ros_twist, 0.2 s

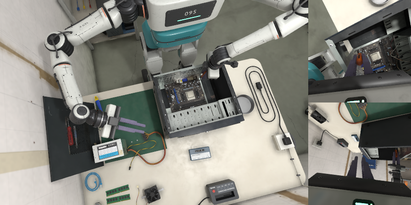R 531 -305 1020, 36 77 -53, -91 42 0, 16. L 309 98 852, -6 0 -100, 96 -27 -6, 20. Base. Camera 609 -260 1802, -22 5 -97, 25 97 -1

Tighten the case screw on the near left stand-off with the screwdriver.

right_twist: {linear: {x: 0.000, y: 0.000, z: 0.000}, angular: {x: 0.00, y: 0.00, z: 0.00}}
right_gripper: {position: 0.016}
left_twist: {linear: {x: 0.000, y: -0.001, z: -0.005}, angular: {x: 0.00, y: 0.00, z: -0.10}}
left_gripper: {position: 0.000}
cmd_vel: {linear: {x: 0.000, y: 0.000}, angular: {z: 0.00}}
